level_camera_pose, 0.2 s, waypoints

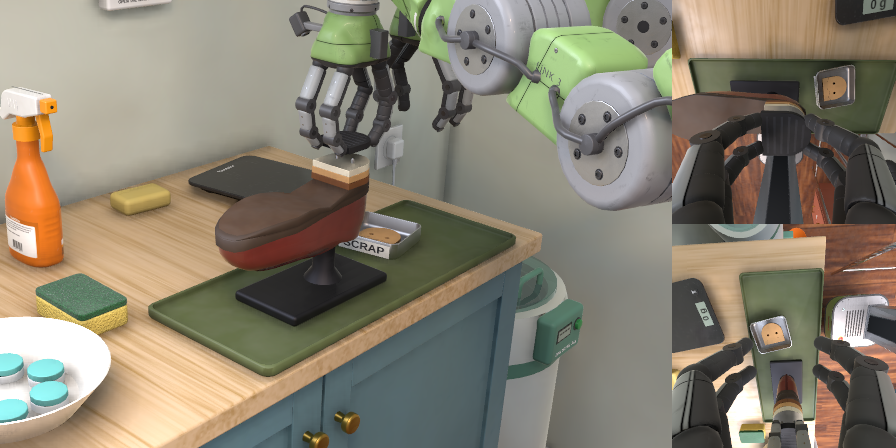R 127 332 1206, 0 100 0, 74 0 -67, 67, tips 19 -42 147, 18 42 147, -18 42 146, -18 -42 147. L 27 336 1089, 0 100 0, 66 0 75, 43, tips 19 29 146, 18 -30 146, -18 -30 146, -18 29 146. Base. Camera 530, 2 38 92, 100 -5 0
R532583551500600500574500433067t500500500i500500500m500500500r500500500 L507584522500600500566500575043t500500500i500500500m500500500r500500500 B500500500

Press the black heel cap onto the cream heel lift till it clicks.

R532583551500600500574500433068 L507587522500600500565500576028t498465485i507552469m507552469r507449470
